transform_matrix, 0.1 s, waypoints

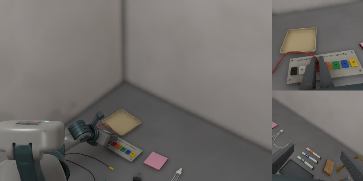R 621 14 1170, 50 68 -53, 86 -45 24, 128. L 351 669 854, 57 47 -67, 63 -77 0, 9. Camera 129 -726 2207, 18 77 -61, 98 -22 1
right matrix: 0.070 0.860 0.505 0.621 0.575 -0.448 0.684 0.014 0.815 0.242 -0.526 1.170; gripper: 0.128
left matrix: 0.521 0.634 0.571 0.351 0.428 -0.773 0.467 0.669 0.738 0.001 -0.675 0.854; gripper: 0.009

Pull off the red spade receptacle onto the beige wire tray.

right matrix: 0.070 0.860 0.505 0.620 0.575 -0.449 0.684 0.013 0.815 0.242 -0.526 1.169
left matrix: 0.518 0.641 0.566 0.351 0.434 -0.767 0.472 0.668 0.737 0.002 -0.676 0.868; gripper: 0.000
